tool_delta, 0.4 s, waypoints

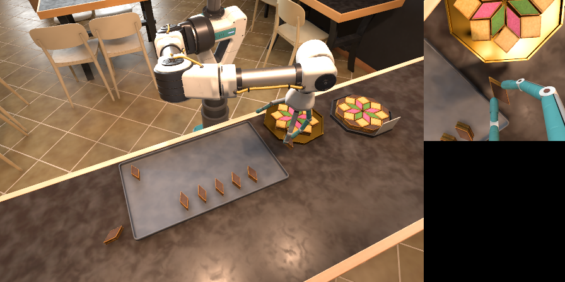R 235 646 555, -4 100 -3, 65 1 -76, 105, tips 0 -138 177, 18 10 201, -16 9 201. Base. Camera 721, -3 77 64, 100 4 0

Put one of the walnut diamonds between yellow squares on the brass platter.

R687482494500501515497t500501500i497500499m503499500 B500500500
